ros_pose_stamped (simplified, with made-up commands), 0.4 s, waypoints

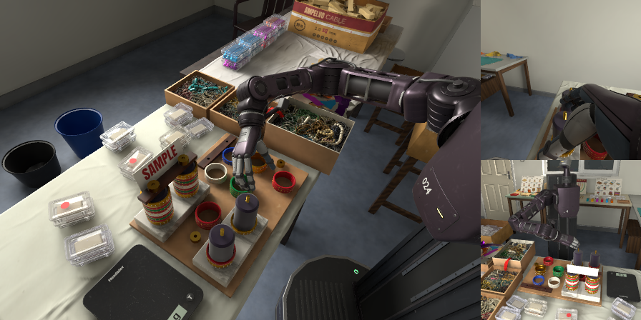R 439 -90 198, -49 41 -77, 56 82 8, 78, tips 13 -6 105, 18 84 105, 3 85 105, -11 85 102, -23 83 88. Base. Camera 497 326 693, -1 -68 -73, -99 -7 8
pose: {position: {x: 0.4390, y: -0.0899, z: 0.1981}, orientation: {x: -0.266, y: -0.902, z: -0.136, w: 0.312}}
gripper: {position: 0.0779}
thumb: {thumb_x: 0.0126, thumb_y: -0.0061, thumb_z: 0.1045}
index: {index_x: 0.0177, index_y: 0.0844, index_z: 0.1055}
middle: {middle_x: 0.0031, middle_y: 0.0845, middle_z: 0.1052}
ring: {ring_x: -0.0106, ring_y: 0.0849, ring_z: 0.1022}
little: {little_x: -0.0231, little_y: 0.0832, little_z: 0.0883}
base: {forward: 0.0000, left: 0.0000, turn_left: 0.000}

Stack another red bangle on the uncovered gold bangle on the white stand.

pose: {position: {x: 0.3670, y: -0.2007, z: 0.1032}, orientation: {x: -0.225, y: -0.912, z: -0.119, w: 0.321}}
gripper: {position: 0.0778}
thumb: {thumb_x: 0.0125, thumb_y: -0.0060, thumb_z: 0.1045}
index: {index_x: 0.0178, index_y: 0.0847, index_z: 0.1057}
middle: {middle_x: 0.0031, middle_y: 0.0842, middle_z: 0.1052}
ring: {ring_x: -0.0106, ring_y: 0.0848, ring_z: 0.1023}
little: {little_x: -0.0233, little_y: 0.0848, little_z: 0.0880}
base: {forward: 0.0000, left: 0.0001, turn_left: 0.000}
